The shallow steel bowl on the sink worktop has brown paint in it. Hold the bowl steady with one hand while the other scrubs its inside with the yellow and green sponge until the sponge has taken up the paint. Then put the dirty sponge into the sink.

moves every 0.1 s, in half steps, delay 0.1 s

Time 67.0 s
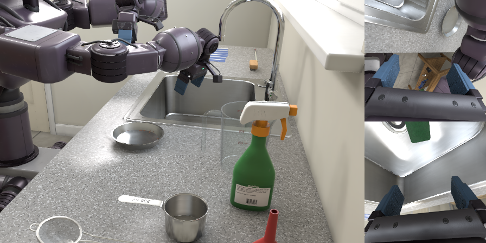C524 R511596550473594519443500418094e457561486 L463568531500582443500443418094e480546641

R469444515501500501500
R483470509
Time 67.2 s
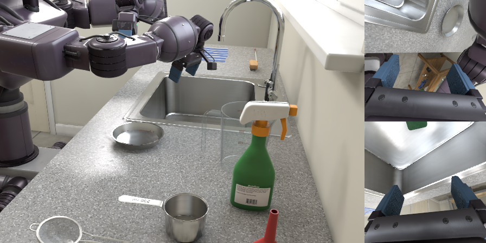C524 R507588552473594519443500418094e457557484 L463568531500582443500443418094e480546641

R494490503
hold
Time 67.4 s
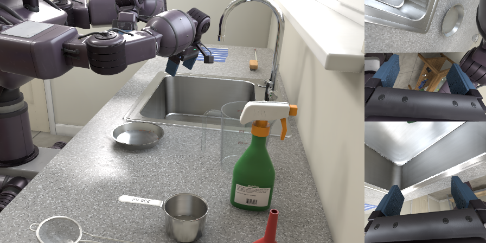C524 R504584553472594520443500418094e457555484 L463568531500582443500443418094e480546641

hold
hold
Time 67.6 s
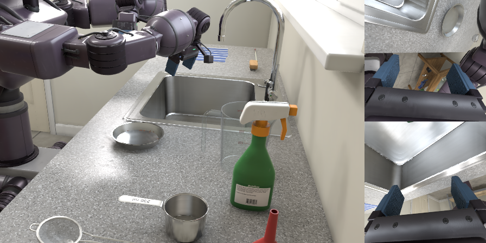C524 R504584553472594520443500418094e457555484 L463568531500582443500443418094e480547641

hold
hold
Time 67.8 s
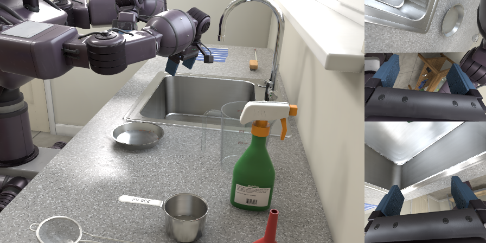C524 R504584553472594520443500418094e457555484 L463568531500582443500443418094e480546641

hold
hold
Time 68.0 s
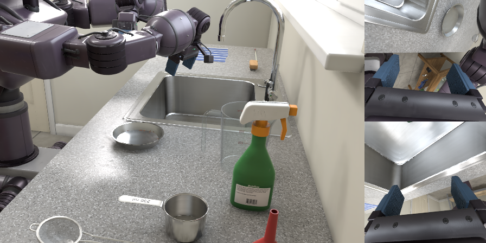C524 R504584553472594520443500418094e457555484 L463568531500582443500443418094e480546641

hold
hold
